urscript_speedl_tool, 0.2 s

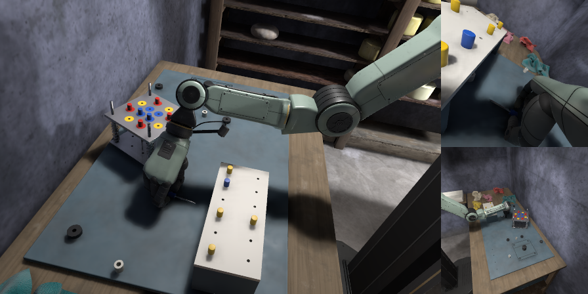R -58 600 480, 0 100 0, -43 0 -90, 11, tips 22 35 129, 23 77 131, 8 53 86, -13 49 76. Base. Camera 1493, 8 66 75, 99 -12 0

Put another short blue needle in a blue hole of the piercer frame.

speedl(in_tool([0.000, 0.000, 0.000, 0.00, 0.00, 0.00]), a=5)
rq_move(232)
set_thumb([0.000, 0.000, 0.000])
set_index([0.000, 0.000, 0.000])
set_middle([0.000, -0.001, 0.005])
set_ring([0.000, -0.002, 0.006])
set_base([0.000, 0.000, 0.00])
